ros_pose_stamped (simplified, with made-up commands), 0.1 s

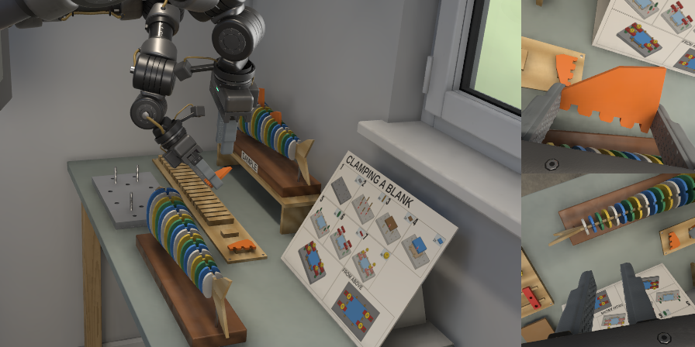R 579 -142 400, -6 23 -97, -23 94 23, 26. L 562 145 207, 67 -6 -74, 23 -93 28, 83. Base. Camera 544 -1387 835, 8 93 -37, 100 -6 7
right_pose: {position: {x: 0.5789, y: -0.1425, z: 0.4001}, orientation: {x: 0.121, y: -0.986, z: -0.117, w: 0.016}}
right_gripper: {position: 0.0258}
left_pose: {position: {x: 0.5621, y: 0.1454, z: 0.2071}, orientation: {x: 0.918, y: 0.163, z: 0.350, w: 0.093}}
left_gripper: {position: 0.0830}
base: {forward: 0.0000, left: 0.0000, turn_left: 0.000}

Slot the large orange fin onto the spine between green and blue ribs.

right_pose: {position: {x: 0.5784, y: -0.0963, z: 0.3820}, orientation: {x: 0.194, y: -0.967, z: -0.166, w: 0.018}}
left_pose: {position: {x: 0.5559, y: 0.1325, z: 0.2179}, orientation: {x: 0.917, y: 0.077, z: 0.378, w: 0.102}}
left_gripper: {position: 0.0769}
